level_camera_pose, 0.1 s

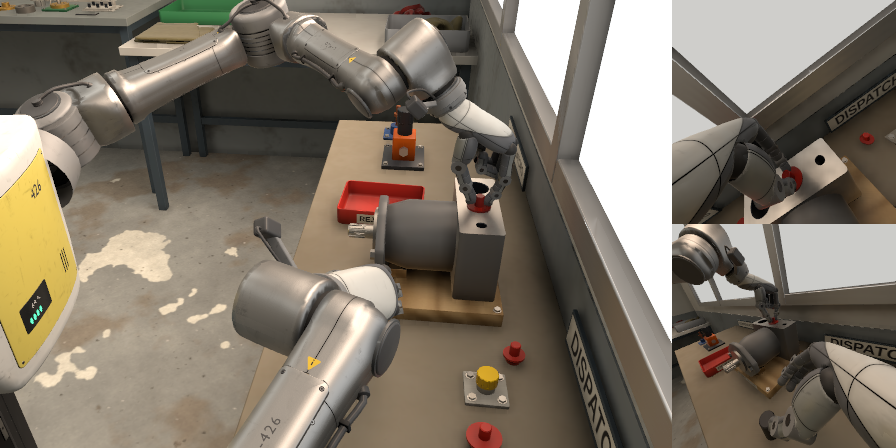R 6 476 586, -21 71 67, 95 0 30, 43, tips 14 21 134, 24 80 135, 6 81 135, -11 81 131. L 212 429 763, 1 100 -1, -99 1 13, 1, tips 17 -38 133, 18 -62 135, 7 -49 67, -11 -47 60. Base. Camera 595, -1 53 85, 100 1 0
R501619397479571567595500530043t500500500i500500500m500500500r500500500 L553607441501600499401501513001t500500500i500500500m500500500r500500500 B500500500

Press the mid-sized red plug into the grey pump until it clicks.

R502619397t500499500i500501500 L553607441500600500401500513000t502482493i502517493
